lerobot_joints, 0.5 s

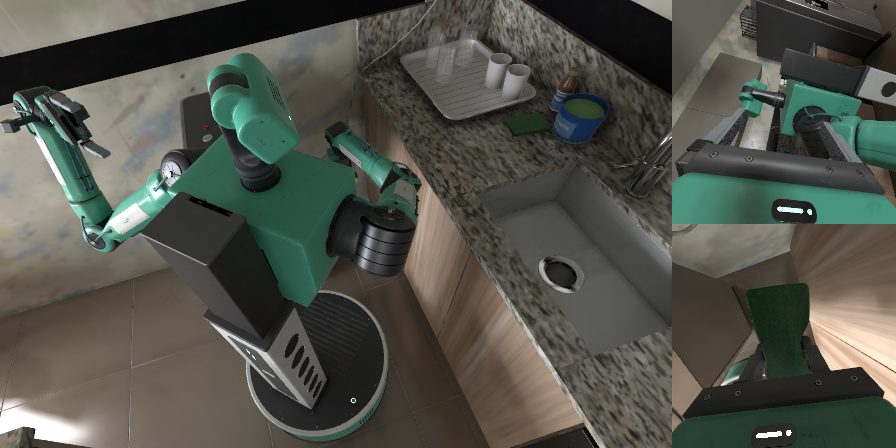R joints 56 -9 -76 55 44 -82 26, 620 145 684, 15 -2 -99, 59 -80 11, 51. L joints 143 135 -67 125 21 100 -103, -8 410 1284, -11 -99 -2, -7 2 -100, 110. Torso joints 590. Camera -299 -399 1757, 49 34 -80, 46 -88 -9
{"right_j1.pos": 56.0, "right_j2.pos": -9.1, "right_j3.pos": -75.9, "right_j4.pos": 54.7, "right_j5.pos": 43.6, "right_j6.pos": -82.2, "right_j7.pos": 25.6, "right_grip.pos": 47, "left_j1.pos": 143.0, "left_j2.pos": 134.5, "left_j3.pos": -67.1, "left_j4.pos": 124.6, "left_j5.pos": 21.5, "left_j6.pos": 100.1, "left_j7.pos": -103.3, "left_grip.pos": 100, "t1.pos": 590.2}

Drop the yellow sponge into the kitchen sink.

{"right_j1.pos": 64.2, "right_j2.pos": -7.3, "right_j3.pos": -71.6, "right_j4.pos": 62.3, "right_j5.pos": 46.5, "right_j6.pos": -91.0, "right_j7.pos": 24.6, "right_grip.pos": 45, "left_j1.pos": 142.9, "left_j2.pos": 134.4, "left_j3.pos": -67.0, "left_j4.pos": 124.6, "left_j5.pos": 21.5, "left_j6.pos": 100.0, "left_j7.pos": -103.2, "left_grip.pos": 100, "t1.pos": 590.0}
